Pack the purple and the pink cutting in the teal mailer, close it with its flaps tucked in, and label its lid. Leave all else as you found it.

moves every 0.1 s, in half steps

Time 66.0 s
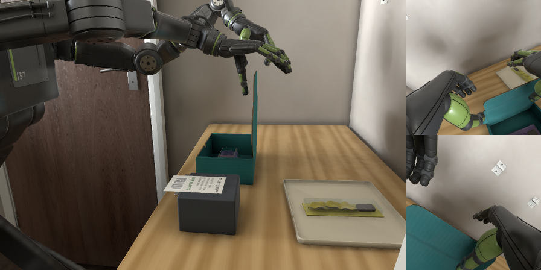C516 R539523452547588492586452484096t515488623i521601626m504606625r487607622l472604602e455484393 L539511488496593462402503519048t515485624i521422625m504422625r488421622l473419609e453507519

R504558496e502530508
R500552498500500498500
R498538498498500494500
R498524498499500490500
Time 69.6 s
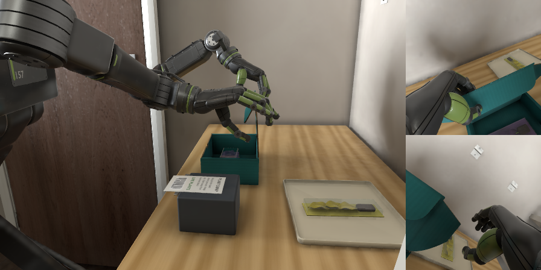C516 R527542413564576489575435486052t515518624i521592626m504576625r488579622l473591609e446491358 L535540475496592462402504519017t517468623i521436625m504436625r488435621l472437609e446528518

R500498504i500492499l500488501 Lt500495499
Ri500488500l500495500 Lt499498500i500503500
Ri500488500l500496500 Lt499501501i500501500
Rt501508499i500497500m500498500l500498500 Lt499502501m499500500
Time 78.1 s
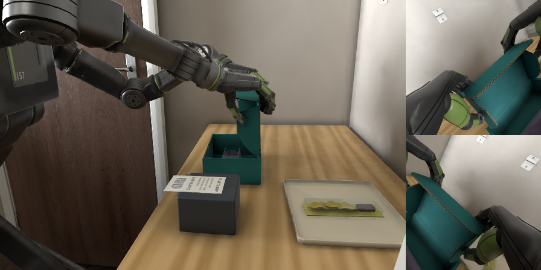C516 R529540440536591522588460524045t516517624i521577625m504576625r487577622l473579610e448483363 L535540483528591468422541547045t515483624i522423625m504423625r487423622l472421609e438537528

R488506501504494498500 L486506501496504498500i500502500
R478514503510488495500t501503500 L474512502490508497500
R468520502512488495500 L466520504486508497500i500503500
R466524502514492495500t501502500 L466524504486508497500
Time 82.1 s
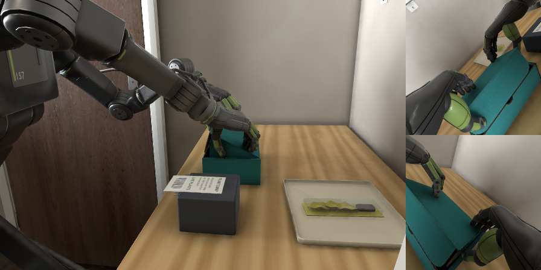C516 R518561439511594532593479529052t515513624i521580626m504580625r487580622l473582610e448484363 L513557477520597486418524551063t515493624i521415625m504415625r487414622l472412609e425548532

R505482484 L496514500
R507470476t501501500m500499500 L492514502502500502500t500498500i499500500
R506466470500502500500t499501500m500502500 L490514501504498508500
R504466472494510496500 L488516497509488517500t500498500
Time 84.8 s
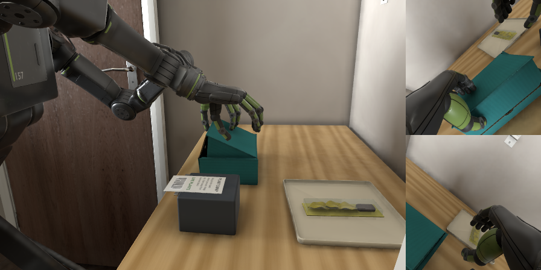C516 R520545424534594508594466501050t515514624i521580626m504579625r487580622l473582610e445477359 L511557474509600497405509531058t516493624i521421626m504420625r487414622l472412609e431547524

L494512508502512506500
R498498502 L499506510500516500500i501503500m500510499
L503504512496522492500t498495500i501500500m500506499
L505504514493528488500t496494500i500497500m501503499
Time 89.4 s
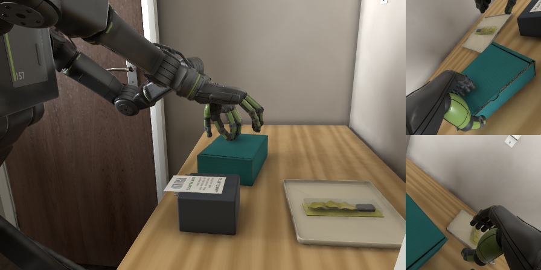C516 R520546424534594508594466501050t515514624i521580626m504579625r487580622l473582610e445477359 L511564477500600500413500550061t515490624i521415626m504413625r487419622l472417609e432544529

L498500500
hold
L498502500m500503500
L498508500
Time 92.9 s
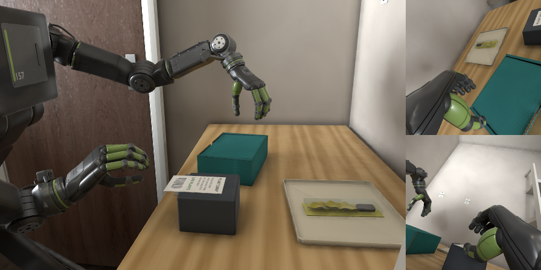C516 R466558401587529540534406494030t515524624i521569626m504569625r487570622l473572610e407518327 L532549478499600500429499571062t515491625i521415625m504415625r487414622l472412609e449522519

hold
R498496500
R496494500 L498498504
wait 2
R498498502
hold
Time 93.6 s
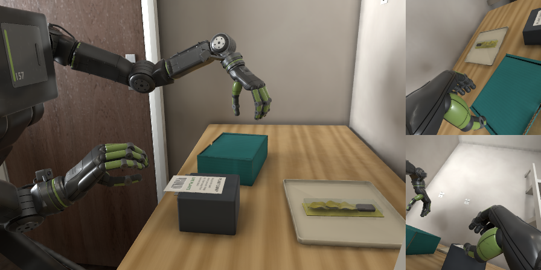C516 R466557400587529540534406494030t515524624i521569626m504569625r487570622l473572610e407517326 L531549478499600500429499570062t515491625i521415625m504415625r487414622l472412609e449522519

R500500502
R512510503 L498498502
R526522502498502498500
R534528502
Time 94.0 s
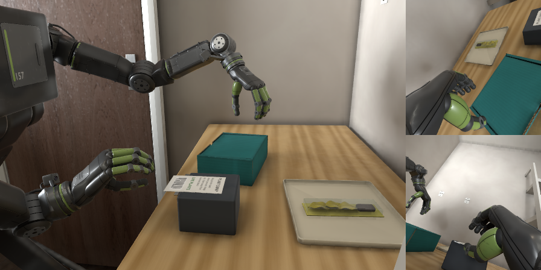C516 R469560400587529539534406494030t515524624i521569626m504569625r487570622l473572610e409519328 L531549478499600500429499570062t515491625i521415625m504415625r487414622l472412609e449522519

R534526502
R530518500500502500500
R524508497
R520502499
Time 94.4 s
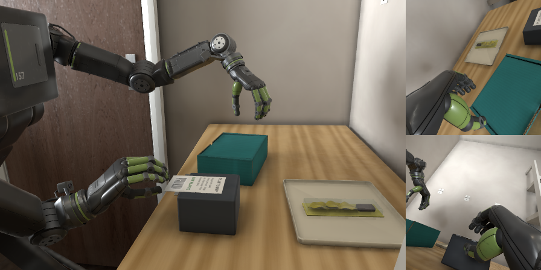C516 R476564400588529538533406494030t515524624i521569626m504569625r487570622l473572610e412522331 L532549478499600500429499570062t515491625i521415625m504415625r487414622l472412609e449522519

R522500497
R524500497
R522500497
R512498499
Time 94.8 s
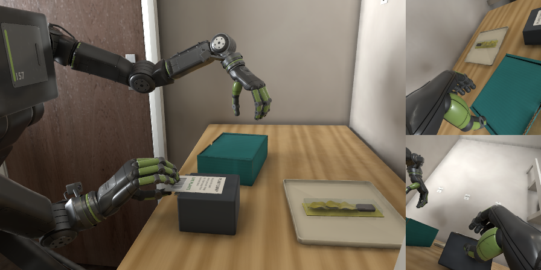C516 R481565399588529538533406494030t515524624i521569626m504569625r487570622l473572610e414522332 L532549478499600500429499570062t515491625i521415625m504415625r487414622l472412609e449522519

hold
hold
hold
Rt500504500i500494500m500495500r500494500l500495500
hold
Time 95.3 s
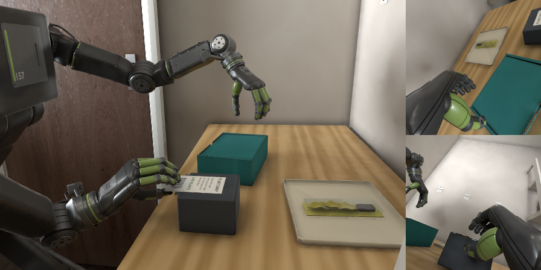C516 R482565399588529538533406494028t515525624i521568626m504568625r487568622l473570610e414522332 L531549478499600500429499570062t515491625i521415625m504415625r487414622l472412609e449522519

Ri500494499m500495500r500494500l500495500
Rt500503500i500494499m500495500r500494500l500494500
Rt500503500i500495500m500495500r500494500l500494500
Rt500503500m500495500r500494499l500494500
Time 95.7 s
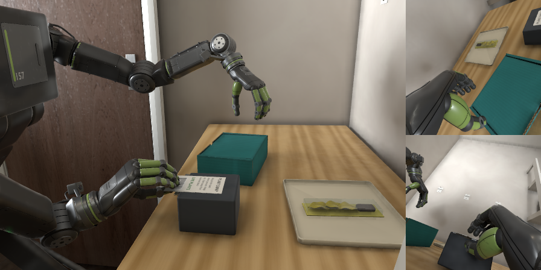C516 R482565399588529538533406494016t515529624i521560625m504561625r487560622l473563610e414522332 L532549478499600500429499570062t515491625i521415625m504415625r487414622l472412609e449522519

Rt500503500i500496500m500495500r500494499l500494500
Rt500504500i500495500m500495500r500494500l500494500
Rt500504500i500495500m500495500l500494499
Rt500504500i500495500m500495500r500501500
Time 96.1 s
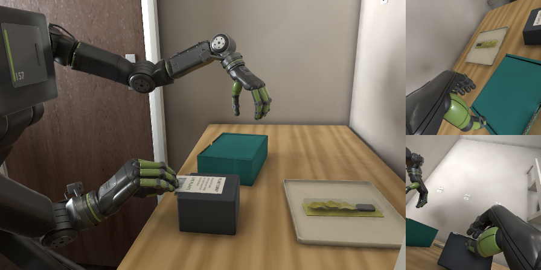C516 R481565399588529538533406494005t516534624i521554626m504554625r487555622l473554609e414522332 L531549478499600500429499570062t515491625i521415625m504415625r487414622l472412609e449522519

Rt499504500i500496500m500496500l500498500
Rt499504500m500499500
Rt500505500
Rt500502500i500498500m500497499r500499500l500496500
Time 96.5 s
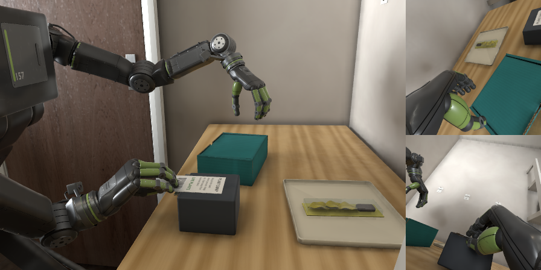C516 R481565399588529538533406494000t515537625i521551626m504554626r487556622l473553609e414522332 L531549478499600500429499570062t515491625i521415625m504415625r487414622l472412609e449522519

Rt501505498i500496498m500496498
Rt501509496i499494497m501494497r500498499
Rt501511496r500497499
R496496502e506494500 Lt500488500i500512500m500512500r500512500l500512500
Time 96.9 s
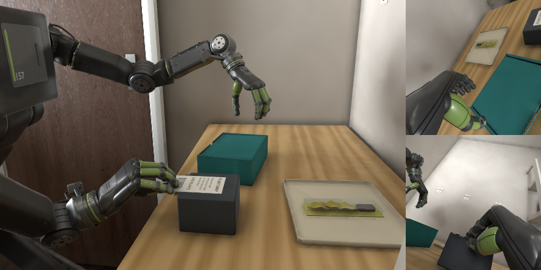C516 R482565399588529538533406494000t515537624i520548625m504552625r487555621l472550610e414521332 L532549478499600500429499570061t515491625i521416626m504415625r487415622l472413609e449522519

R492488504i500497499m500496499r501499500 L500496500496500496500
R486480503i500498499 Lt500489500i500512500m500512500r500512500l500511500
R482472503t503511496r500499500 Lt500490500i500513500m500512500r500513500l500511500
R478464505 Lt500490500i500513500m500512500r500513500l500512500
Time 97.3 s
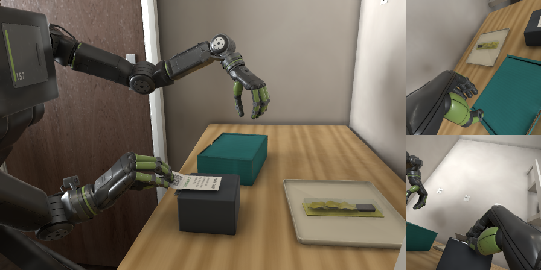C516 R479561399588529538534406494000t515538624i521548625m504551626r488553621l472549609e413519330 L532548478501600499429502570028t515476625i521433626m504432625r487433622l472430609e448523520

R480454505t502506498i500499499m500498499 Lt500489500m500512500r500509499l500511500
R482446505t502507498 Lt500490500i500506500m500505500r500506499
R484436503 L500498502t500496500m500503500
R493430514502500500500m500499499e487468483 Lt500499499i500502499r500502500
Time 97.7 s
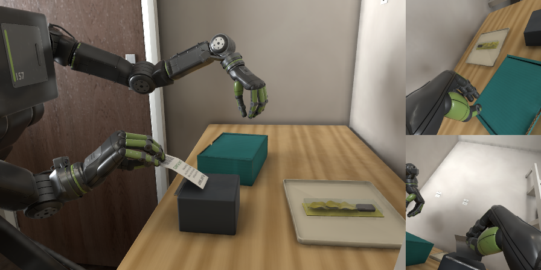C516 R476549400588529538534406494000t515538624i521548625m504551625r487553621l472549609e408514326 L532548478501600499429502570011t515466625i521441626m504441625r487441621l472439609e448523520

R506428532506504502500e508478496 Lt500498500
R523444555510506505500e541502522 Lt500498500m500501500
R540474576514510507500e571530550
R551496587518512507500e586548573 Li500500501
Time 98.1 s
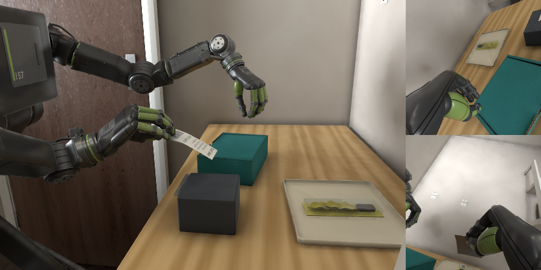C516 R481540410588530536537408487000t515538624i521548625m504551625r487553621l472549609e416514330 L532548478501600499429502570008t515465625i521442625m504442625r487441621l472439609e448523520

R555502589517512509500e583550585
R551502589517512509500t502509497i500498499m500498499r500499500e573546588
R551500589517514509500t502510497e564544596
R551500587516514509500t502511497m500497499e554540599
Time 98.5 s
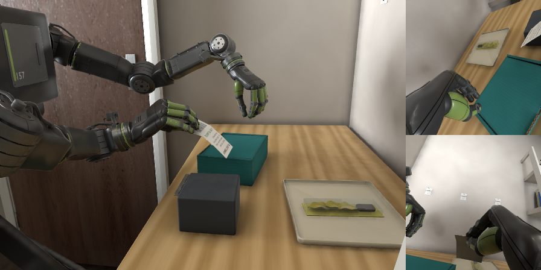C516 R494541431590531531541414469000t515538624i521548625m504551625r487552621l472549609e432524349 L532548478501600499429502570008t515465625i521442626m504442625r487441621l472439609e448523520

R551502589517512509500r500499500e548536601
R551502587517512509500e540530605
R553500587517512509500e534526608
R551500583516512507500e524520606
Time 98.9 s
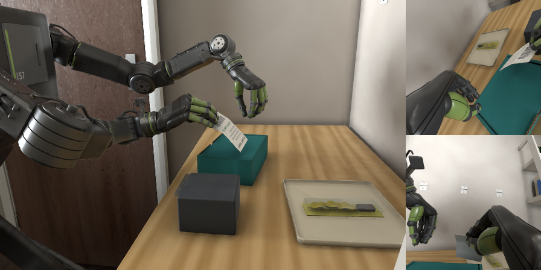C516 R506542450590534528543422455000t515538624i521548625m503551626r487551621l472549609e441531371 L532549478501600499429502570008t515465625i521442626m504442625r487441621l472439609e448523520

R547502581516512507500e516516603
R540500570514510507500e511508593
R531500554510508507500
R520498531508504502500
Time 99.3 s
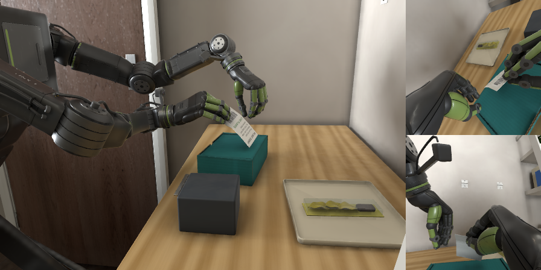C516 R514542463590535525543428446000t515538624i521548625m503551626r487551621l472549609e444533391 L532549478501600499429502570008t515465625i521442626m504442625r487441621l472439609e448523520

R507498512
R500498500500500500500t503509497m501498499r500499500
Rt502507497i500499499
hold
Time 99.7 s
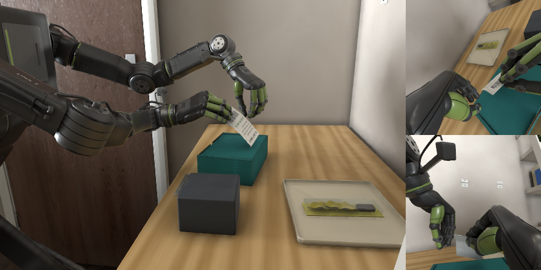C516 R515542465590535524543429444000t515538624i521548625m504551626r487551621l472549609e444533393 L532548478501600499429502570008t515465625i521442626m504442625r487441621l472439609e448523520

hold
Rt502508498
R498498496 L498498496
hold
